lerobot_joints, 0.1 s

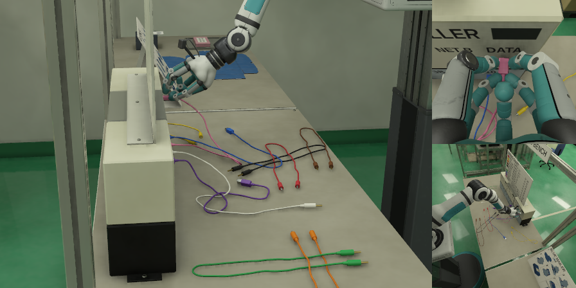R joints -21 71 81 -142 28 -58, 788 209 181, 79 0 -61, -50 -59 -64, 22, tips 0 -25 147, 23 -7 147, 4 10 145, 13 -17 93, -12 -1 146. Torso joints 970. Base. Camera 897 2068 716, -12 -93 -35, -99 13 0
{"j1.pos": -21.4, "j2.pos": 71.1, "j3.pos": 81.2, "j4.pos": -141.6, "j5.pos": 28.0, "j6.pos": -57.5, "grip.pos": 14, "thumb_x.pos": 0.0, "thumb_y.pos": -24.7, "thumb_z.pos": 146.7, "index_x.pos": 22.9, "index_y.pos": -7.4, "index_z.pos": 146.6, "middle_x.pos": 3.6, "middle_y.pos": 10.0, "middle_z.pos": 145.2, "ring_x.pos": 12.7, "ring_y.pos": -17.1, "ring_z.pos": 93.4, "little_x.pos": -12.0, "little_y.pos": -1.1, "little_z.pos": 146.3, "t1.pos": 970.3, "forward.pos": 0.0, "left.pos": 0.0, "turn_left.pos": 0.0}

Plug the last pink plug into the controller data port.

{"j1.pos": -21.0, "j2.pos": 71.7, "j3.pos": 79.1, "j4.pos": -141.1, "j5.pos": 27.3, "j6.pos": -58.5, "grip.pos": 4, "thumb_x.pos": 0.0, "thumb_y.pos": -24.8, "thumb_z.pos": 146.7, "index_x.pos": 23.0, "index_y.pos": -7.3, "index_z.pos": 146.5, "middle_x.pos": -2.6, "middle_y.pos": -2.9, "middle_z.pos": 136.8, "ring_x.pos": 12.5, "ring_y.pos": -17.3, "ring_z.pos": 93.7, "little_x.pos": 2.0, "little_y.pos": -0.8, "little_z.pos": 138.9, "t1.pos": 970.3, "forward.pos": -0.2, "left.pos": -0.1, "turn_left.pos": 0.0}
